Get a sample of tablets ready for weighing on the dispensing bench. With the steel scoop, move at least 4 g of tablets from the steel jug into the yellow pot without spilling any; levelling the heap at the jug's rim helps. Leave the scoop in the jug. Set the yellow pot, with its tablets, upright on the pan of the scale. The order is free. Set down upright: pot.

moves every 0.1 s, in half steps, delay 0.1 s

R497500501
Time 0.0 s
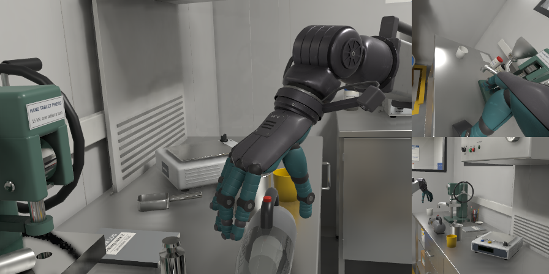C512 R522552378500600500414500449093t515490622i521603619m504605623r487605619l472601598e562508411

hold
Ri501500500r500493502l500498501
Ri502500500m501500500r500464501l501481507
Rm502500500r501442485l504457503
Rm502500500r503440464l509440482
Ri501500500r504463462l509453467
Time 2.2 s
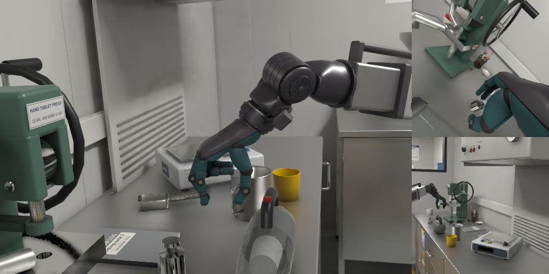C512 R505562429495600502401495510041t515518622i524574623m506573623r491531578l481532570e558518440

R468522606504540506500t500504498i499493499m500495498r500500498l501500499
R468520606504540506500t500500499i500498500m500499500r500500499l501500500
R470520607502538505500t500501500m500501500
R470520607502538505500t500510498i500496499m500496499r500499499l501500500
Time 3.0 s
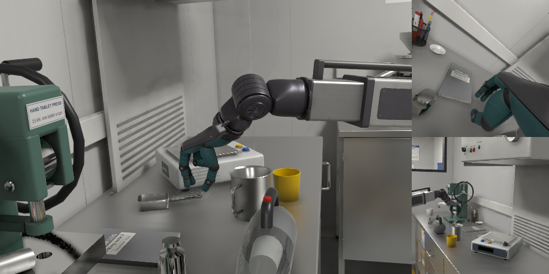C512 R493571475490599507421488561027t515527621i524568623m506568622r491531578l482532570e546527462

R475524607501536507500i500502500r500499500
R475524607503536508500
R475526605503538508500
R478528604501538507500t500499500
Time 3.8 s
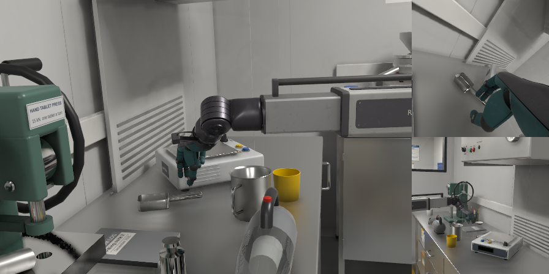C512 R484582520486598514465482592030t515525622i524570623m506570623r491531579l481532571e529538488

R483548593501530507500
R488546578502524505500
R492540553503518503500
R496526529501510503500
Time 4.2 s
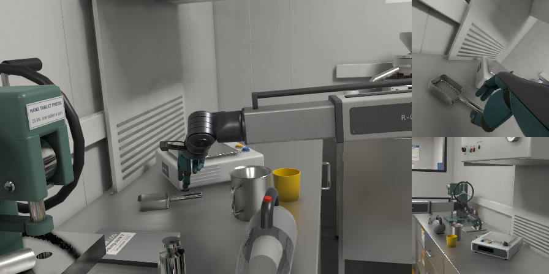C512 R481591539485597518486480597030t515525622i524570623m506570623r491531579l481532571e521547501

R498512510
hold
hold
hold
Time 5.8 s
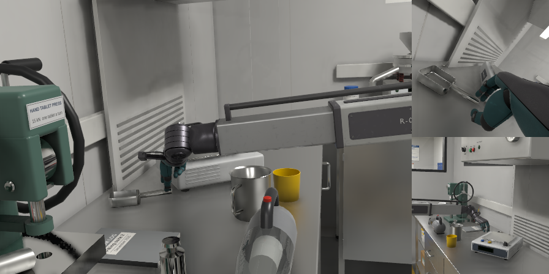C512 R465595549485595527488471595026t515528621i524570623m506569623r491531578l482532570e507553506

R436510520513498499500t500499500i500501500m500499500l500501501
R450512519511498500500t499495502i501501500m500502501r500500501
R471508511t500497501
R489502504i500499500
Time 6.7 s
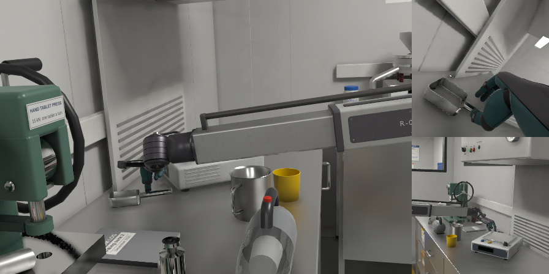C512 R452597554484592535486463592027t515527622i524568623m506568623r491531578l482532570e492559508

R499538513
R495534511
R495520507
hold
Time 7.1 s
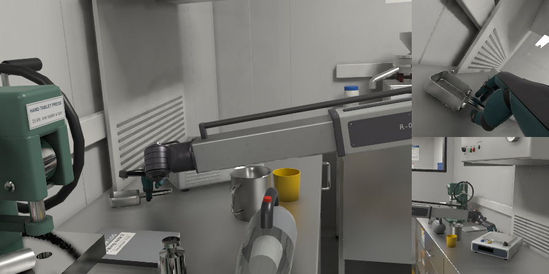C512 R452604556484592535486463592027t515527622i524568623m506568623r491531578l482532570e492565510

hold
Rt500502500i500497500m500498500
Rt500505500i500494500m500495500
Rt500509500i500494499m500495500
Rt500505500i500494499m500495500
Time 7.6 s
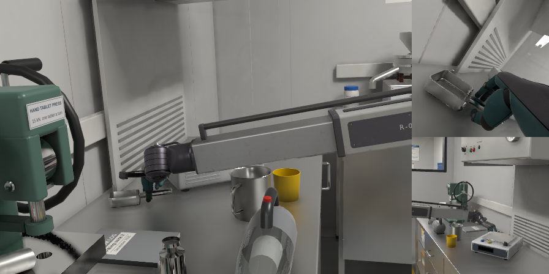C512 R452605556484592535486463592022t515529622i524566623m506566623r491531578l482532570e492566511

Rt500504500i500496499m500495500
Rt500503499i500499500m500498499
Rt501512495i499496499m500495497r500499496l501499498
Rt502520492i498492498m499492496l502499496
Rt502520492i498491498m499491496r500499496
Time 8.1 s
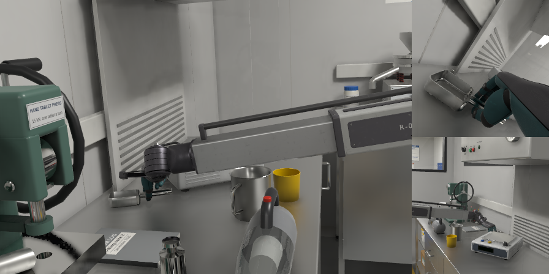C512 R452605556484592535486463592015t515533622i524562623m506562623r491531578l482532570e492566511

Rt502519492i499490497m499490496r500499496l502500496
Ri499489497r500499496l501499496
Rr500499496l501499496
Rr500499496l501499496
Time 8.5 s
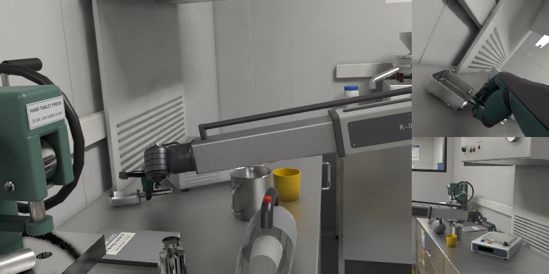C512 R452605556484592535486463592012t515535621i524562623m506561622r492530573l483531565e492566511

R503498497500498500500r500499496l501500496
R515498485500494500500r500499496
R530496472501492498500r500499496l500500498
R541496461500488500500
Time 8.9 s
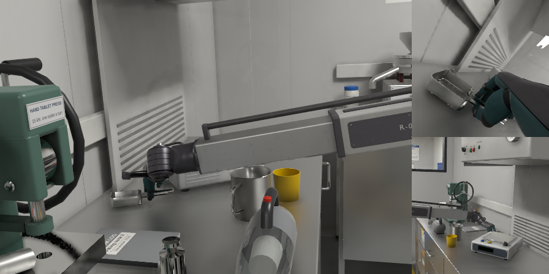C512 R454604555483592535484463591012t515535621i524562623m506561622r492528568l484530559e494565510

R545498459500486500500r500500497l500501499
R547500457500486500500
R545500457500486500500
R545500459500488500500r500501497
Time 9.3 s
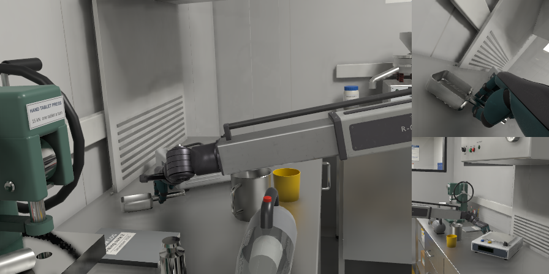C512 R462604547480592533476462590012t515535621i524562623m506561622r492528566l483531557e507565504

R542500460500488500500
R532500466500490500500
R524500476501492498500
R512500488
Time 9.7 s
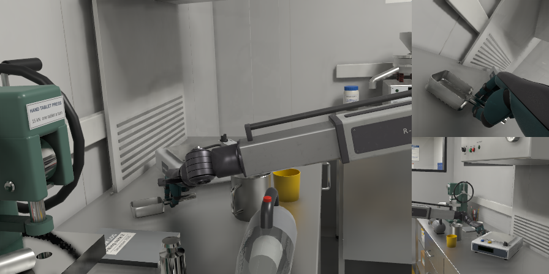C512 R472604538477592532468462587012t515535621i524562623m506561622r492529564l483531557e519565498

hold
R498500499498500499500
hold
hold
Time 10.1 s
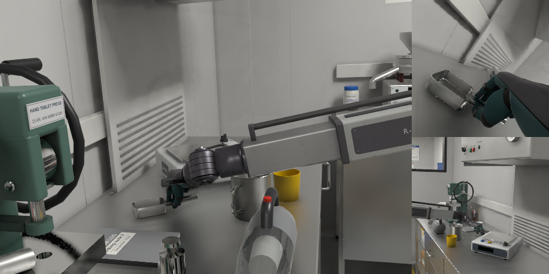C512 R473604538477592531467462586012t515535621i524562623m506561622r492529564l483531557e521565497

Rt501514495i499492498m500493497
Rt500505498i500497499m500498499r500500499
Rt500499500i500501500m500501500r500500501l500501500
Rr499500500l500500499
Ri500501500m500501500r500500499l500499500
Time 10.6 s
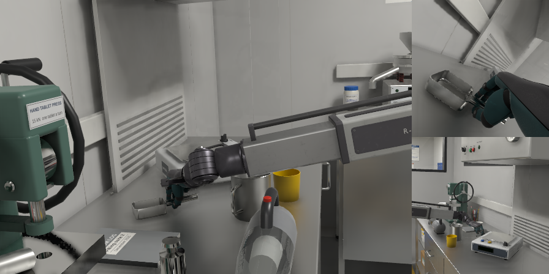C512 R473604538477592531467463587014t515533622i524562623m506562623r492529564l483532557e521565498

Rt500500499i500501500m500501500r500500499l500499500
Rt500498500i500503500m500503500l500500501
Rt500492500i500507500m500506500r500500503l501500504
Rl500500509
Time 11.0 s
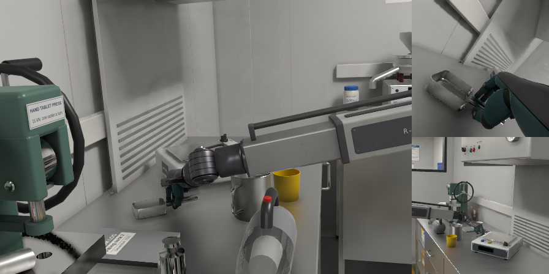C512 R473604538477592531467463587018t515532621i524564623m506564623r492529564l482531556e521565498

Rt500495500i500503500r499501509l500500505
R501500498l500501508
R507500503492500499500r499501504l500501505
R514500508482500496500r500501503l500502504
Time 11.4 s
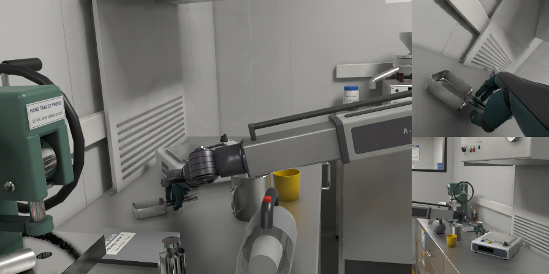C512 R473604537477592531466463587030t515525622i524570623m506569623r492530573l482531565e521565498

R518498513476500494500r500501503l500501502
R520496513475498493500m501501500r500501503l500501502
R520498513476498494500
R520498513479500493500l500500503
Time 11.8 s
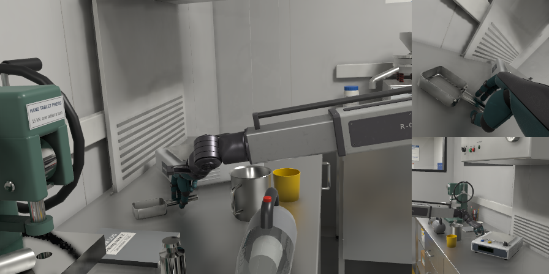C512 R477604540481597514465480591030t515525622i524570623m506570623r491531577l482532568e524559504

R517498512481500494500
R512498507485500495500l500500501
Rl500500501
hold
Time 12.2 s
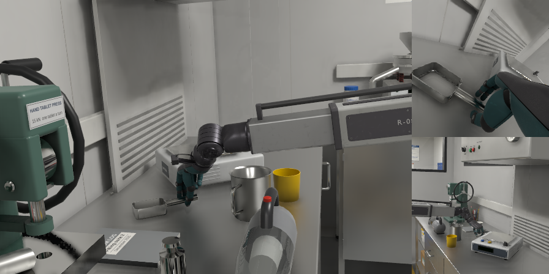C512 R481604542484599502464492593030t515525622i524570623m507570623r491531578l482532570e526555511

hold
Rt500503500i500498500m500497500
R500500500t500506500i500495500m500493500
Rt500509500i500492500m500490500
Rt500510500i500491499m500495500
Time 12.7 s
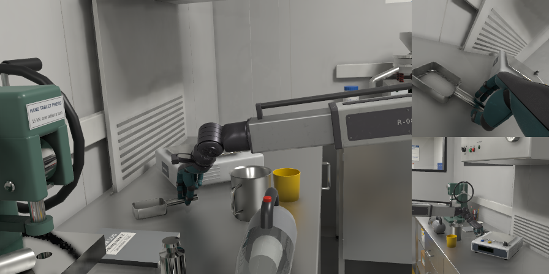C512 R481604542484599502464492593022t515529622i524566623m507565623r491531578l481532571e526555511

Rt500503500i500496500m500495500
Rt500500499i499501500m499499499
Rt501505498i499499500m499496499r500500498l501500499
Rt501510496i499496499m499495498r500499496l502499496
hold
Rt501510497i499495499m500494498r500499496l502499496
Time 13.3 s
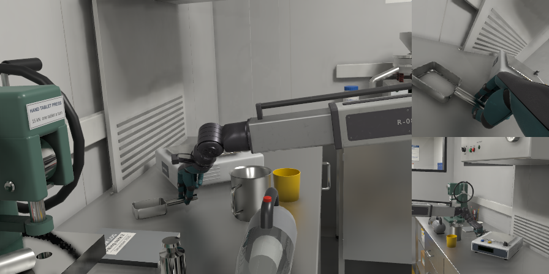C512 R481604542485599502464492593014t515533621i523562623m506561623r492531577l482532569e526555512

Rr500499496l502500496
Rr500499496l501500496
R499500497498500499500r500499496l501499496
Ri500496499r500499496l501499496
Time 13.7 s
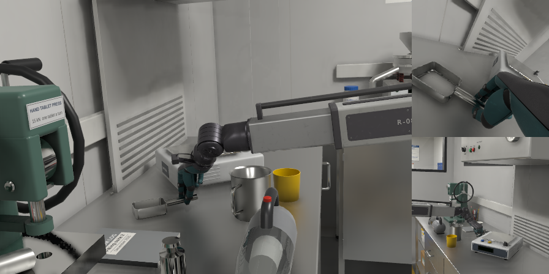C512 R481604542485599502464492593013t515533621i523561623m506560623r492530572l483531563e526555512

Rr500499496
R498490499502500496500r500499496
R499476497504500491500r500499496l500501499
R499466497506498485500
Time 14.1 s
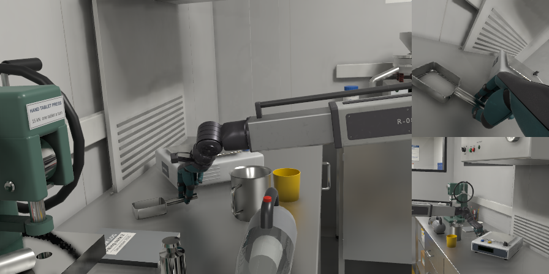C512 R481603542487599502464493593013t515533622i524561623m506560623r492528568l484530559e525554512

R499460497508498482500
R496456498507500479500r500500497l500501499
R495454498508500477500
R495454498509498475500
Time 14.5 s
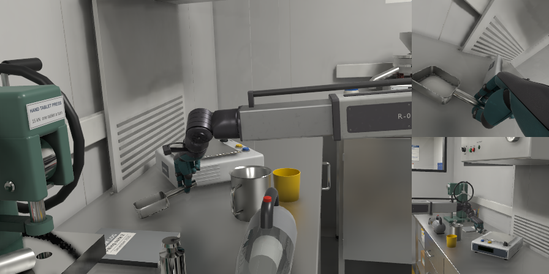C512 R481596541498600506463493592013t515533622i524561623m506560623r492528566l483531557e520546510

R495454496509498475500
R495454496511500476500
R495458498511500474500
R495460498510498474500
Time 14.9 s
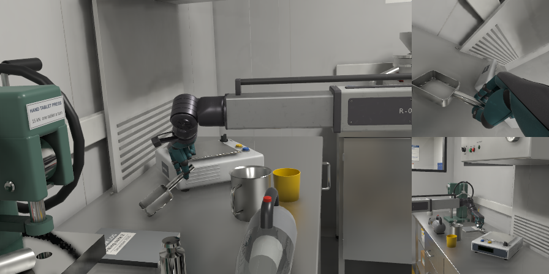C512 R481586541515598513461494592013t515533622i524561623m506560623r492528565l483531556e512538507

R495462498508498473500
R495466498510500472500
R495470498510500472500
R495474496511500470500
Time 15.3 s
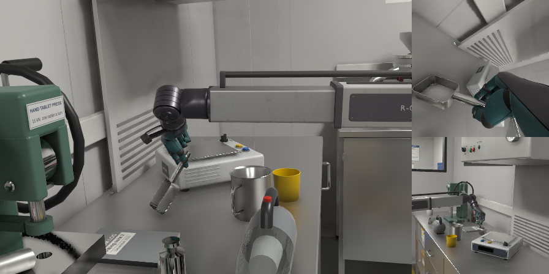C512 R481577541537591521459496591012t515533621i524561623m506559623r492528565l483531556e503533505

R495478498511500470500
R496480498509500475500
R498474499
R499476497t501510497i499494498r500501498
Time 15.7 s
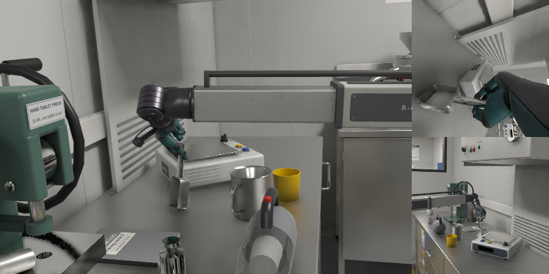C512 R480572541553581526458498591010t515534621i524561623m506557622r492528565l483531556e494532502

R499486497
hold
Rt502507498i498492498m500498499
hold
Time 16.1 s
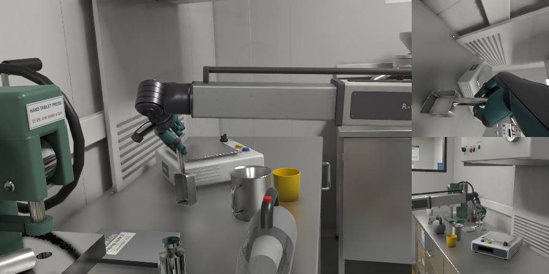C512 R480569541553581526458498591007t514536621i524562622m506555621r492529564l483531556e493529502

R509482495500498500500t502510497i498490498m500497499
R525454489501494503500t502511496m500497499
R544428480505490504500
R560414474507488505500t503512495i499490497m500497499
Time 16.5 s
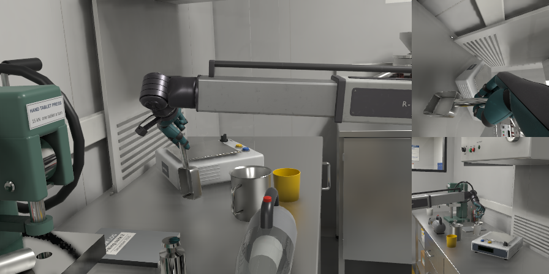C512 R484563540551581528455496589006t514536621i523561623m506554621r492529564l483531556e496525501

R568412471507486505500
R572416471504486506500
R578422467505486504500
R586434464505484502500
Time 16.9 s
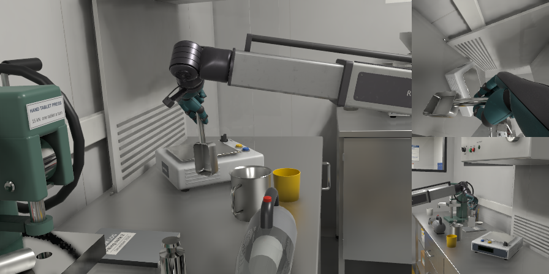C512 R498545534543582537447491584006t514537621i524561622m506553621r492529564l483531556e515511494

R593450462504484502500
R601470459504486500500
R595490463503488499500
R577506470503490499500
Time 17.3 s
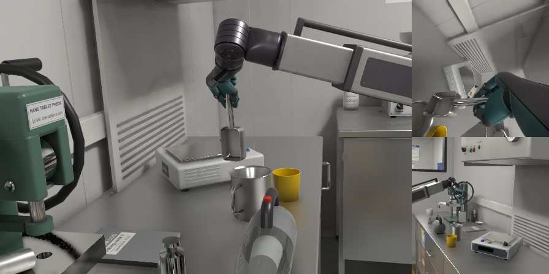C512 R518536527537582544437487577006t514537621i524561622m506553621r492529564l483531556e540504486

R550510481503494499500
R522506490
hold
hold
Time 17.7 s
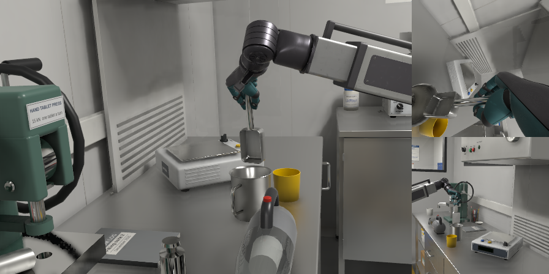C512 R528537523535581547434486574005t514537621i524561622m506553621r492529564l483531556e554506482

hold
hold
R498524499500498500500
R496552498500494500500
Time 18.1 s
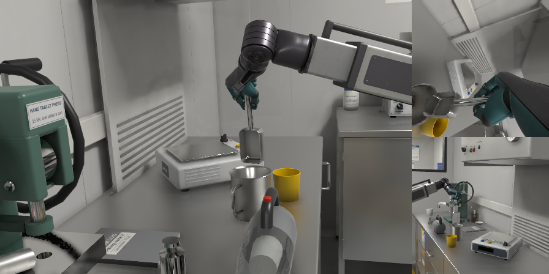C512 R527538523535581547434486574005t514537621i524561622m506553621r492529564l483531556e554506482

R497576497t504512496i498489497
R497588497501496503500
R497588497
R497580497500500500500
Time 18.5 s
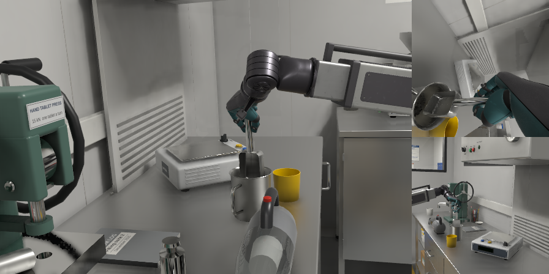C512 R527554523533581548432485572006t515537621i525561623m506553621r492529564l483531556e556519482

R498568495503500497500
R496554494
R493536490506500496500
R492522488509500495500
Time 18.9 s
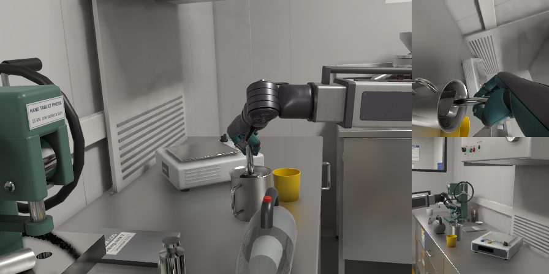C512 R527568522535579550432485572006t515537621i525561623m506553621r492529564l483531556e556531481

R489512484510500493500
R488508482512500492500
R486508478515500491500
R485510476516500489500
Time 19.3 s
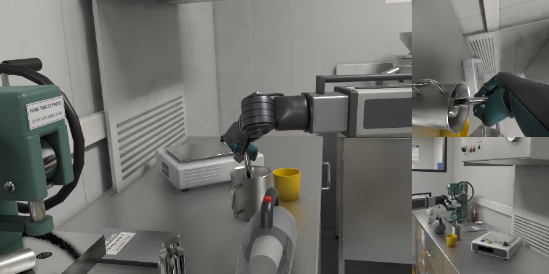C512 R525570519538573557431482570005t514537621i524561623m506552620r492529564l483531556e552536476

R482510472518500488500
R482510472519500487500
R485510476518500488500
R487510481515500491500t505511496i497488496
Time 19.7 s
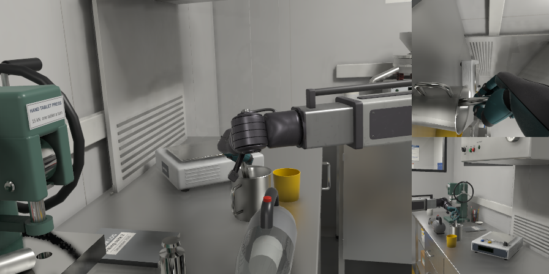C512 R522571515543563565430479568004t514537621i524561623m506552620r492529564l483531556e547542469

R492506488509500495500
hold
hold
hold
